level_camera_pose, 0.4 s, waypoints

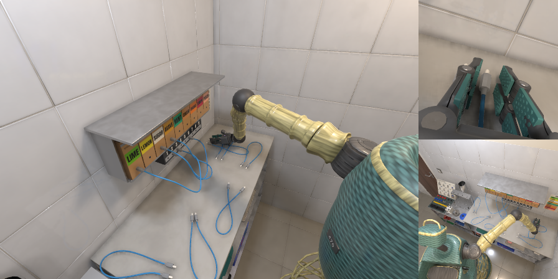R 14 888 1273, -81 38 45, 49 0 87, 29. Base. Camera 919, -1 57 82, 100 2 0
R503722568419538545549500587029 B500500500

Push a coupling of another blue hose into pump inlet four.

R503723568419538544548500588000 B500500501
